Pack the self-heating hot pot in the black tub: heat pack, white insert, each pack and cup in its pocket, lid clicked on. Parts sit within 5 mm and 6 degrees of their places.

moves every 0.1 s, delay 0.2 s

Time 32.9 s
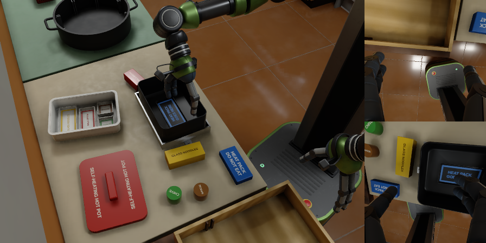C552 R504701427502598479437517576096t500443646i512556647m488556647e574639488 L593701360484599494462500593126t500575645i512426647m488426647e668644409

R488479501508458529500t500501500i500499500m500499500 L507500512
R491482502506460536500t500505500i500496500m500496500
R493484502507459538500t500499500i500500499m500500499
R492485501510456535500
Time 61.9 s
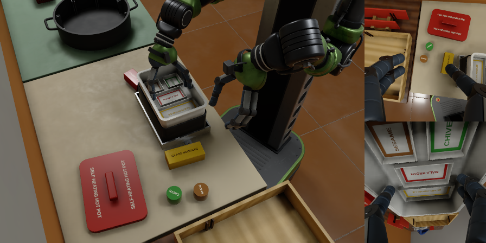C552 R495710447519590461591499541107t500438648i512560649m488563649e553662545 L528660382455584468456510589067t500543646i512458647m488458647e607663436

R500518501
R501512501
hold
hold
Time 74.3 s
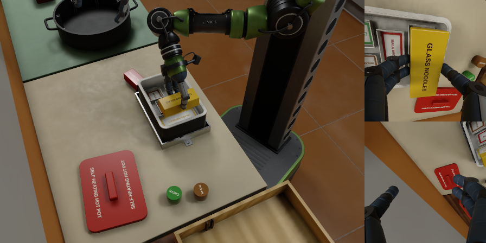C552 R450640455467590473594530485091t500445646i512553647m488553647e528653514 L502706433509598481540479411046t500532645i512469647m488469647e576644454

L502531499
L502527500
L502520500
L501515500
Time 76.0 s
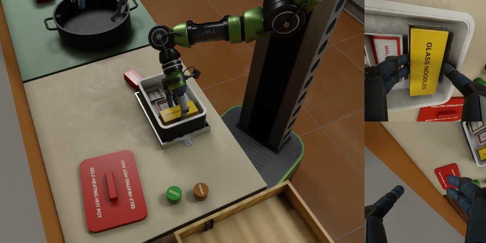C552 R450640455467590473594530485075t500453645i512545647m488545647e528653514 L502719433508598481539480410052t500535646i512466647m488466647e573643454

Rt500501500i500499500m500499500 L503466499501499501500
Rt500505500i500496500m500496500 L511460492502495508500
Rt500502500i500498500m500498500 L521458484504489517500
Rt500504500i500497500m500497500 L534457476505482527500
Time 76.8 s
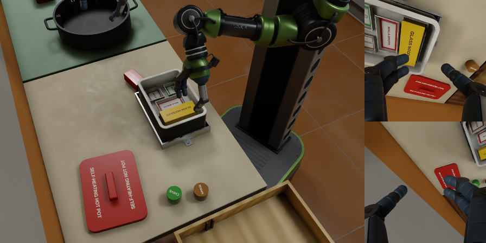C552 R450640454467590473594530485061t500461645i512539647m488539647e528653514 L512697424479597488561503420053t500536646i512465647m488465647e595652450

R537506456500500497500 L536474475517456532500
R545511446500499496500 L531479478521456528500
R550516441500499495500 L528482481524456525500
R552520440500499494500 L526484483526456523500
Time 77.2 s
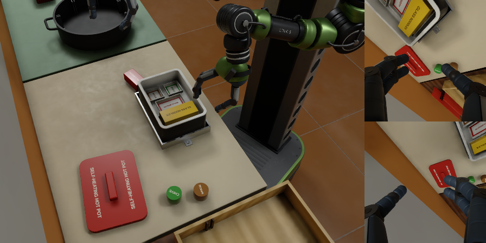C552 R459641443469591473595528486062t500460645i512539647m488539647e528653510 L524687414448584487581544461053t500536646i512465647m488465647e618655450

R552522440499499494500 L525485484528456522500
R552525441499499494500 L523486485530456520500
R551528442499499494500 L522486485532457518500
R550530442500499494500 L522486485533458516500
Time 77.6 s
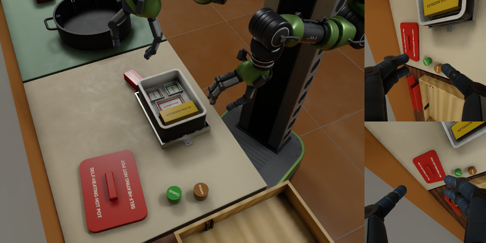C552 R478650419476593473597521486062t500460645i512539647m488539647e531651499 L533680407434572480567569528053t500536646i512465647m488465647e629654456

R549532443500499494500 L523486484534458515500
R549533443500498493500 L524486483535458514500
R548535444499498493500 L525485482536458514500
R548536445499498494500 L529483479536458513500
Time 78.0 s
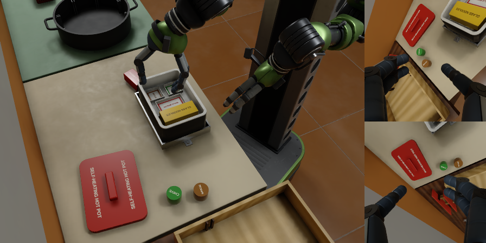C552 R492659401481594473598516487062t500460645i512539647m488539647e533648492 L540676402433570475534559573053t500536646i512465647m488465647e630654460

R547537446499499494500 L533481475535458512500
R544535450499499495500 L540478470533457509500
R539531455499499496500 L547476465531456507500
R529523467499499497500 L552475461526456502500
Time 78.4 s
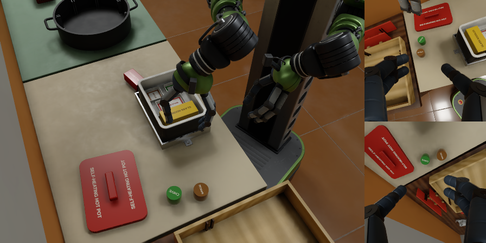C552 R510673379489596473599508489062t500460645i512539647m488539647e537641477 L552670392438573472478518596053t500536646i512465647m488465647e626654464

R519515479 L555475459521456498500
R509508490 L557477457516457493500
R504503497500500499500 L557480457513458490500
L553485459511462488500
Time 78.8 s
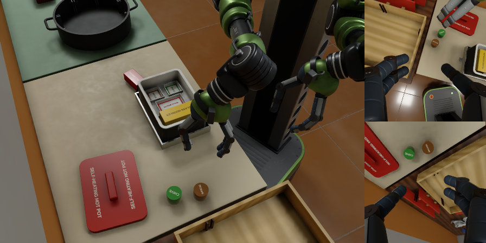C552 R518680370491596472599506489062t500460645i512539647m488539647e540636470 L570662377454582465433494574053t500536646i512465647m488465647e622654460

L548490463509466488500
L536494472505473491500
L525497482502481495500
L513498492500489497500
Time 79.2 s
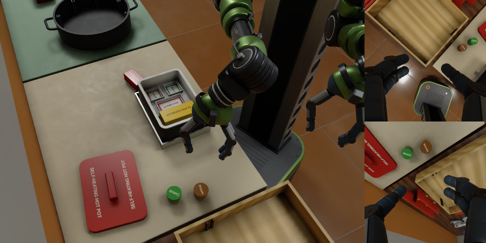C552 R518680369492596472599505489062t500460645i512539647m488539647e540635469 L585658364478590462410497544053t500536646i512465647m488465647e620655452

hold
hold
L500499501
hold
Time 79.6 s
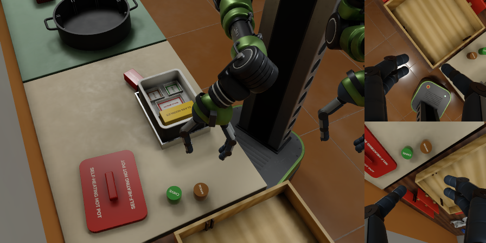C552 R518680369492596472599505489062t500460645i512539647m488539647e540636469 L590658360486591461405499532053t500536646i512465647m488465647e620655449

hold
hold
hold
R499498502 L499499503
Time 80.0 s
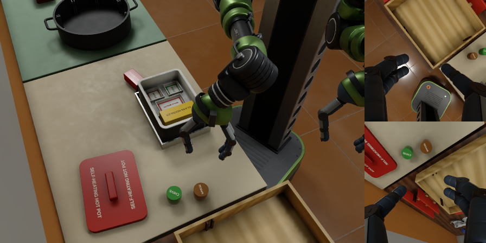C552 R518680369492596472599505489062t500460645i512539647m488539647e540636469 L590658360487591461405500531053t500536646i512465647m488465647e620655449

L498499503
hold
hold
L500499502
hold
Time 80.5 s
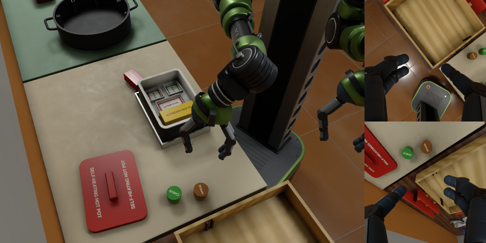C552 R518680369492596472599505489062t500460645i512539647m488539647e540636469 L590658360487591460405500532053t500536646i512465647m488465647e620655449

hold
R500500502 L500500502
R500504502e500505500 L500505502e500505500
R500511502e500512500 L500511502e500512499
R500519501e500520499 L500519501e500520499
R500526501e500524499 L500525501e500525500
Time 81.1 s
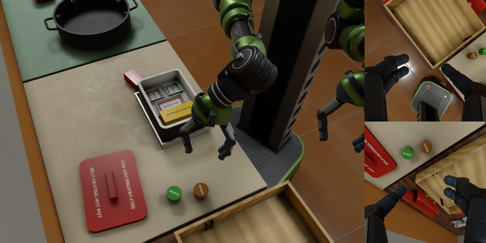C552 R518681369492596472599505489062t500460645i512539647m488539647e540636469 L590659361487591460405500532053t500536646i512465647m488465647e620655449

R500531501e500526500 L500531501e500527503
R499530501e500527500 L500531502e500527503
R499530502e500527500 L500530502e500527502
R500527502e500527500 L500527502e500527500
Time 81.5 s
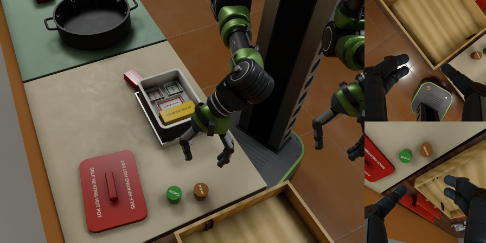C552 R518692369492596472599505489062t500460645i512539647m488539647e540646469 L590670360487591461405500532053t500536646i512465647m488465647e620665450

R500527502e500527500 L500526501e500527499
R500526501e500526499 L500526501e500527499
R500526501e500526499 L500525501e500527499
R500525501e500526499 L500525501e500527499
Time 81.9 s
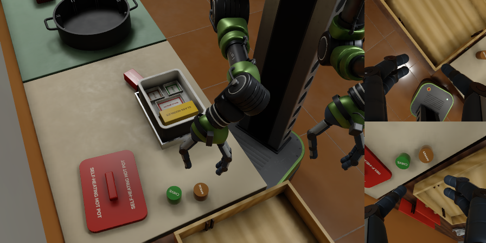C552 R518700369492596472599505489062t500460645i512539647m488539647e540653469 L590678361487591460405500532053t500536646i512465647m488465647e620672450

R500524502e500526500 L500524502e500527498
R500525502e500527500 L500525502e500527499
R500526502e500527500 L500526502e500527499
R500526501e500527499 L500526501e500527499
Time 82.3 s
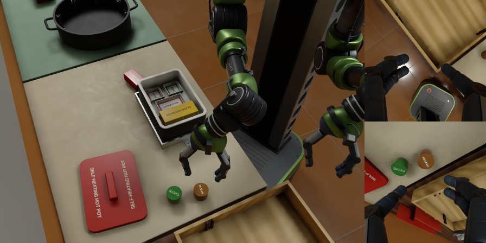C552 R518709369492596472599505489062t500460645i512539647m488539647e540662469 L590687361487591460405500532053t500536646i512465647m488465647e620681450

R500523501e500526499 L500523501e500527498
R500518501e500525499 L500518501e500526495
R500511501e500518499 L500511502e500518496
hold
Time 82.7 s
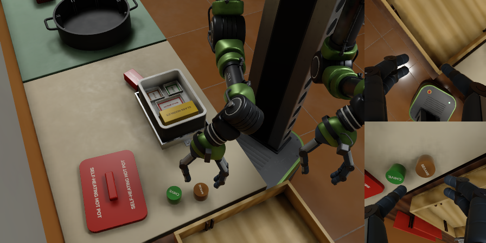C552 R518718369492596472599505489062t500460645i512539647m488539647e540671469 L590696361487591460405500532053t500536646i512465647m488465647e620690450

R500501501
L500500501
hold
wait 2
R499508501499500500500
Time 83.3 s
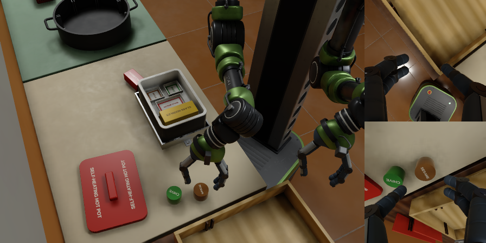C552 R518720369492596472599505489062t500460645i512539647m488539647e540675469 L590698361487591460405500532053t500536646i512465647m488465647e620695449

R499517502
R499524502
R499526502
R500523501
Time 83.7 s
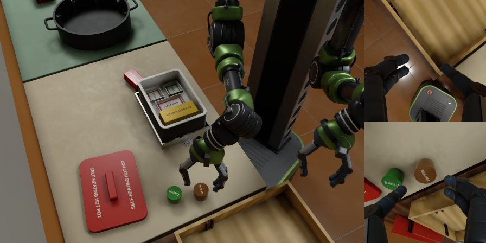C552 R518723369492596472599505489062t500460645i512539647m488539647e540676470 L590698360487591460405500532053t500536646i512465647m488465647e620695449

R500520502
R500512502
hold
R500501501
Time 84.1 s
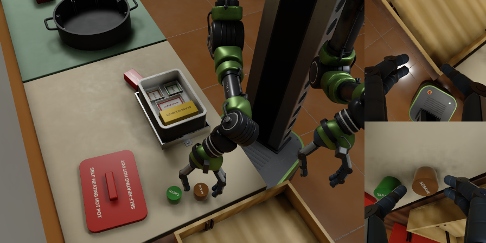C552 R517732369492596472599505489062t500460645i512539647m488539647e540676470 L590698360487591460405500532053t500536646i512465647m488465647e620695449

hold
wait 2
Rt500508500i500492500m500492500
Rt500512500i500488500m500488500
Rt500512500i500488500m500488500
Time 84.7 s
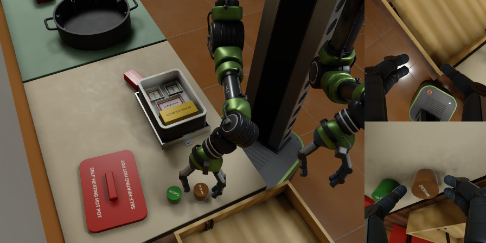C552 R517732369492596472599505489060t500461646i512538647m488538647e540676470 L590698360487591460405500532053t500536646i512465647m488465647e620695449

Rt500512500i500488500m500488500
Rt500502499i500498499m500498499
Rt500505499i500496499m500497499
Rt500509497i500493498m500494498
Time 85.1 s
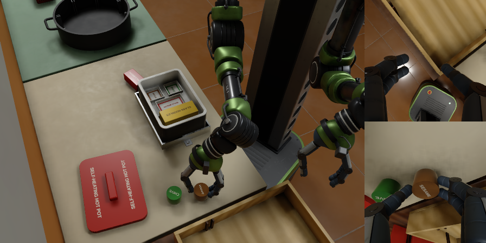C552 R517732369492596472599505489038t500472646i512528647m488526647e540676470 L590698360487591460405500532053t500536646i512465647m488465647e620695449

Rt500511497i500492498m500493498
R500494501t500511497i500490498m500492498
R500486501
R497476507m500492498
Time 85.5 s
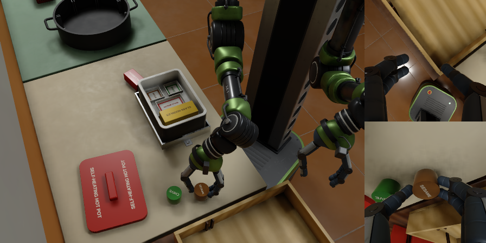C552 R517732369492596472599505489037t500473645i512528647m488526646e540676470 L590698360487591460405500532053t500536646i512465647m488465647e620695449

R493467518499501500500
R486462533499502500500
R480459547500503500500
R475460557500504500500
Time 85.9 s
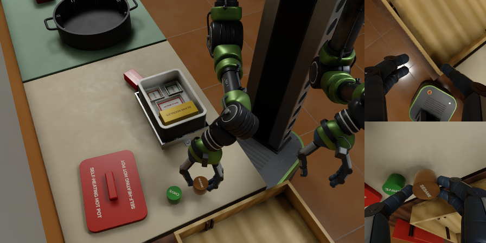C552 R516724372492595471599505489037t500473645i512528647m488526646e539677472 L590698360487591461405500532053t500536646i512465647m488465647e620695449

R472464564500505500500
R471469568500505500500
R470473570501505500500
R470477571501505500500
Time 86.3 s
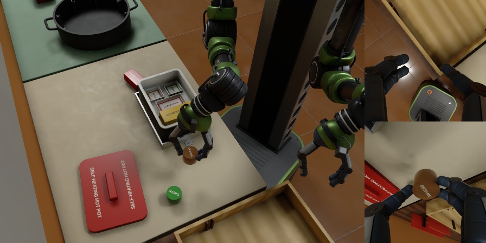C552 R507710394490595471599505483037t500473645i512528647m488526646e536687489 L590698361487591461405500532053t500536646i512465647m488465647e620695449

R469481572501505500500
R469485573501505500500
R468489573501505500500
R468494574500505500500
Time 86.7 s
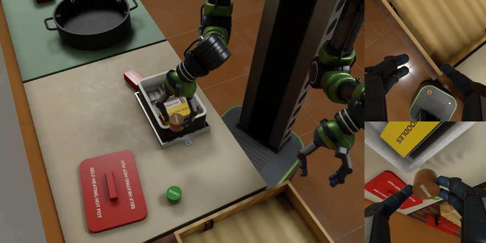C552 R498703418489595472597505478037t500473645i512528647m488526646e535692504 L590698361487591460405500532053t500536646i512465647m488465647e620695449

R468499574500504500500
R470504571500504500500
R473508564501504501500
R478511551
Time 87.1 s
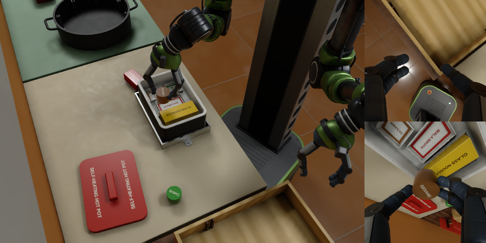C552 R487702443488595472596504473037t500473645i512528647m488526646e538695522 L590698361487591460405500532053t500536646i512465647m488465647e620695449

R485510536 L500500501
R492507521
R497504511500501500500
R499501504
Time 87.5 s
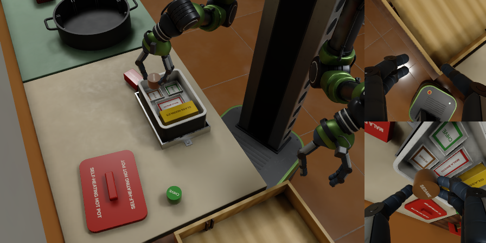C552 R482705457487595473596505471037t500473645i512528647m488526646e543694533 L590698361487591460405500532053t500536646i512465647m488465647e620695449

hold
hold
R500513501501500500500
R499526501502500499500
R500531501
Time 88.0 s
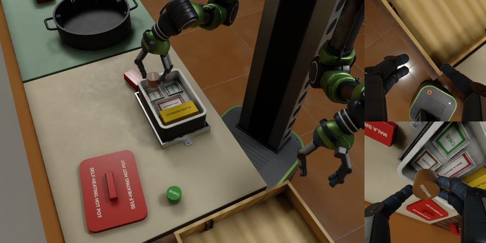C552 R481706458487595473595504471037t500473645i512528647m488526646e544694533 L590698361487591460405500532053t500536646i512465647m488465647e620695449

R500527501
R500521501
R500516501
R500512501
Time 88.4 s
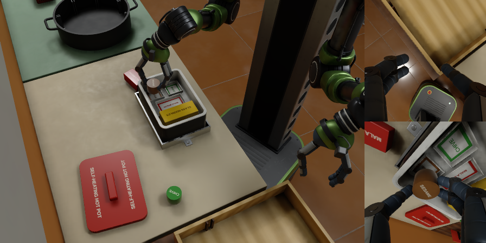C552 R481715458488596475596504471037t500473645i512528647m488526646e545694536 L590698361487591460405500532053t500536646i512465647m488465647e620695449

R501508501
R501505501
hold
hold
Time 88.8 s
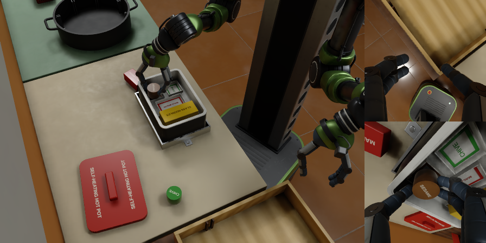C552 R481720458488596475595504471037t500473645i512528647m488526646e546694538 L590698361487591460405500532053t500536646i512465647m488465647e620695449

hold
R500499501t500507498i500492498m500494499 L491499502t500504500i500496500m500496500
R500498501t500502500i500497500m500498500 L479500502500502501500
Rt500499500i500501500m500501500 L460501503500503501500
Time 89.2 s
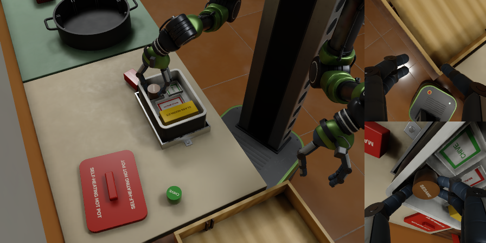C552 R481720458488596475596504471037t500473645i512528647m488526646e546694538 L589698361487591460405500531054t500536646i512465647m488464647e620695449

R500498501t500498500i500502500m500502500 L445502503500505502500
R500494501t500497500i500504500m500504500 L433505504500506502500
R500488501 L428507504500507502500
R501476501i500502500 L426510504501508503500
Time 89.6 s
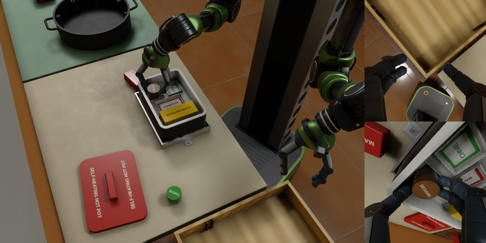C552 R481720458488596475595504471041t500471645i512529647m488528647e546694538 L576699362484591461406499535061t500539646i512461647m488461647e619695448

R500467502499501500500t500498500 L426511504501509503500
R494465510498507500500m500501500 L426514505501510503500
R487471520496514500500 L426516504500510503500
R477483535494523501500 L426518504501509504500
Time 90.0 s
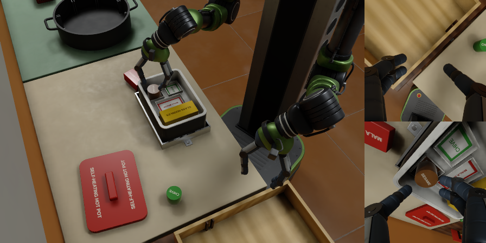C552 R480710459487596474595504468046t500468645i512531647m488531647e545694535 L547703363478591464411496545061t500540646i512461647m488461647e614694441

R469494547492530501500 L427520504501509504500
R465505553491532502500 L428522505501509503500
R466510552492531503500 L429524504501509503500
R472512542494525503500 L435524503501507503500
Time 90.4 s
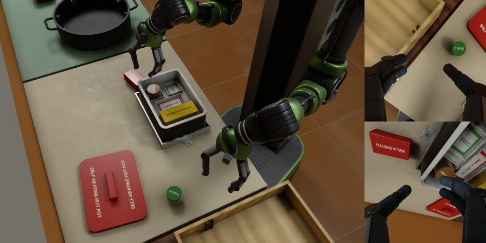C552 R471707472478593471581501441046t500468645i512531647m488531647e548694536 L522710365472591468416493554061t500540646i512461647m488461647e605692434

R479510531497518503500 L444523503501506502500
R488506518 L459519502500504502500
L473513502
L487506501
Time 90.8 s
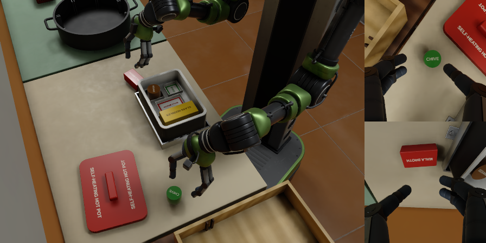C552 R463710484469591472565499424046t500468645i512531647m488531647e552693537 L504717367469591471420491559061t500540646i512461647m488461647e598690430

L495502501500501501500
hold
hold
hold
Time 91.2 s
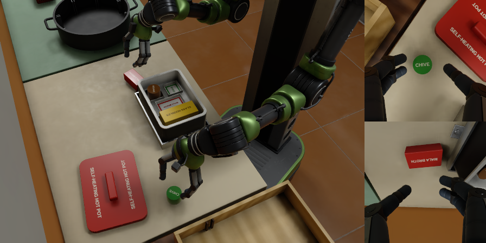C552 R463710485468591473564500423046t500468645i512531647m488531647e553693538 L498720367467590472421490561061t500540646i512461647m488461647e594688428

hold
hold
R501500500 L502499499
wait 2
R501499500
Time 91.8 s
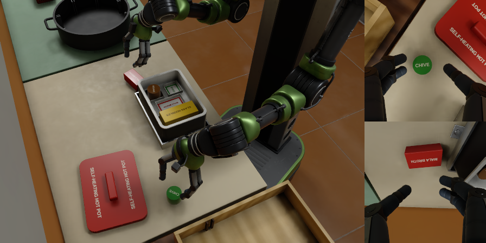C552 R462710485468591473564500423046t500468645i512531647m488531647e553693538 L498720367467590472421490561061t500540646i512461647m488461647e594688428

hold
hold
L500508501
L500518502
L500525502
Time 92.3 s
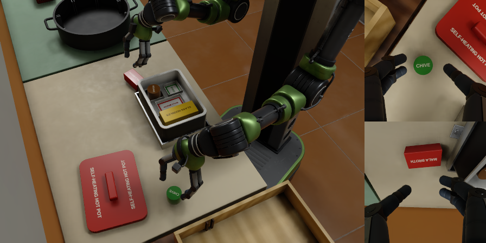C552 R463710485468591473564500423046t500468645i512531647m488531647e553693538 L499720367467590472421490561061t500540646i512461647m488461647e594688428

L501527502
L501524501
L501521501
hold
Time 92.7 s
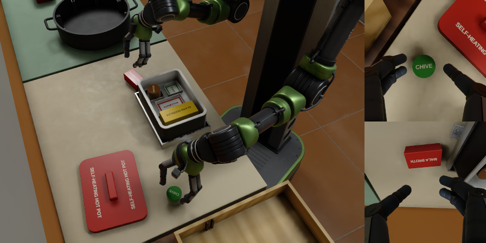C552 R463710485468591473564500423046t500468645i512531647m488531647e553693538 L498729367467590472421490561061t500540646i512461647m488461647e595689429

L501506501
hold
hold
hold
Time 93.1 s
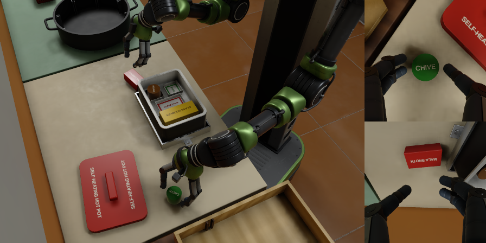C552 R463710485468591473564500423046t500468645i512531647m488531647e553693538 L498732367467590472421490561061t500540646i512461647m488461647e595689429

Lt500496500i500504500m500504500
Lt500488500i500512500m500512500
hold
Lt500488500i500512500m500512500
Lt500498499i500502499m500502499
Lt500495499i500503499m500504499
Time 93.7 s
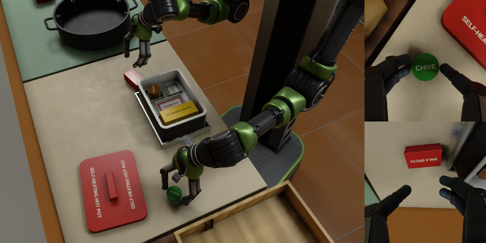C552 R463710485468591473564500423046t500468645i512531647m488531647e553693538 L498733367467590472421490561044t500531646i512469647m488469647e596689429

Lt500491497i500505498m500506498
Lt500488497i500508498m500509498
L501498500
L501490500i500509498m500510498
